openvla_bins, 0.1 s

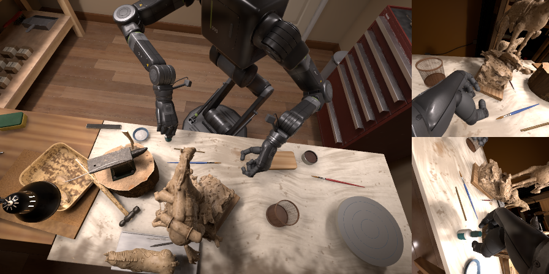R -160 -25 802, -35 56 75, 44 81 -39, 21, tips 15 22 124, 15 73 125, 7 43 74, -10 40 66, -22 39 60. L 128 101 731, -76 31 57, -1 -88 47, 12, tips 18 -28 106, 18 -66 108, 6 -44 75, -10 -40 66, -21 -39 60. Camera 785, 6 -47 -88

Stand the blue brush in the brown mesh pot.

127 124 123 128 128 128 56 128 128 128 128 128 128 128 128 128 128 128 128 128 128 128 124 127 128 129 130 127 31 128 128 128 128 128 128 128 128 128 128 128 128 128 128 128
